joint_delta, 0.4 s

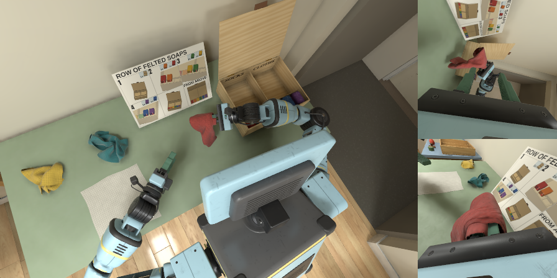R joints 112 48 -74 117 -100 36 166, 550 -49 1004, 43 80 -42, 89 -29 35, 4. L joints 98 78 -58 143 -114 19 -63, 448 146 1065, 57 -81 -14, 7 -12 99, 51. Torso joints 338. Base. Camera 268 181 1868, 21 -23 -95, -49 -87 10

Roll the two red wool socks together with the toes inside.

R501501498501498496441501 B500500500
